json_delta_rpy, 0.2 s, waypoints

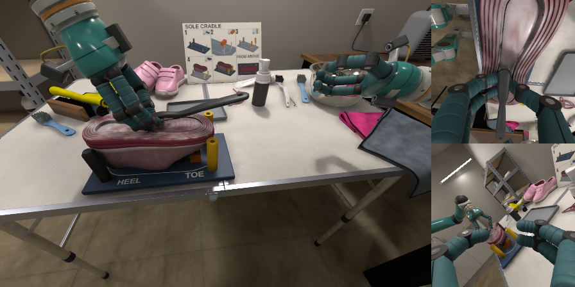R 501 -247 182, 38 93 4, 72 -27 -64, 37, tips 0 -28 130, 12 26 131, -12 26 131. L 456 83 131, -2 -35 -94, 100 3 -3, 10, tips 0 15 145, 12 -12 146, -12 -12 146. Base. Head -6 41. Camera 189 -9 294, 75 -8 -66, -10 -99 0

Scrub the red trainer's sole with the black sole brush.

{"right": {"position": {"x": 0.1, "y": -0.1, "z": 0.3}, "thumb": {"thumb_x": 0.0, "thumb_y": -0.2, "thumb_z": -0.2}, "index": {"index_x": 0.0, "index_y": 0.1, "index_z": -0.1}, "middle": {"middle_x": 0.0, "middle_y": 0.1, "middle_z": -0.1}}, "left": {"position": {"x": 3.4, "y": 3.6, "z": -2.0}, "rotation": {"roll": -0.2, "pitch": -0.2, "yaw": 0.2}, "grip": 0.00, "thumb": {"thumb_x": 0.0, "thumb_y": -21.4, "thumb_z": -10.5}, "index": {"index_x": 0.0, "index_y": 15.6, "index_z": -6.2}, "middle": {"middle_x": 0.0, "middle_y": 16.7, "middle_z": -7.6}}}
